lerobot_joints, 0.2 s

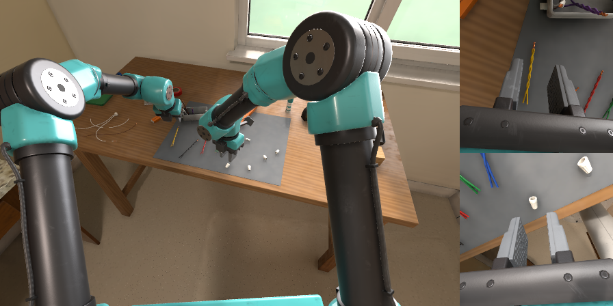R joints -25 46 109 -31 37 -91, 583 -25 75, 0 0 -100, -62 -79 0, 27. L joints 3 50 77 151 -31 7, 780 186 88, 39 -5 -92, -14 -99 0, 33. Camera 48 -4 696, 66 -3 -75, -5 -100 0
{"right_j1.pos": -24.8, "right_j2.pos": 46.3, "right_j3.pos": 108.9, "right_j4.pos": -30.7, "right_j5.pos": 37.5, "right_j6.pos": -90.6, "right_grip.pos": 28, "left_j1.pos": 2.6, "left_j2.pos": 50.4, "left_j3.pos": 77.2, "left_j4.pos": 151.3, "left_j5.pos": -30.9, "left_j6.pos": 7.4, "left_grip.pos": 35}

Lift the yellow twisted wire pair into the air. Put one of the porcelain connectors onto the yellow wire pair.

{"right_j1.pos": -24.6, "right_j2.pos": 48.6, "right_j3.pos": 110.3, "right_j4.pos": -33.4, "right_j5.pos": 34.4, "right_j6.pos": -87.8, "right_grip.pos": 28, "left_j1.pos": 3.5, "left_j2.pos": 52.4, "left_j3.pos": 77.9, "left_j4.pos": 149.5, "left_j5.pos": -28.1, "left_j6.pos": 8.8, "left_grip.pos": 19}
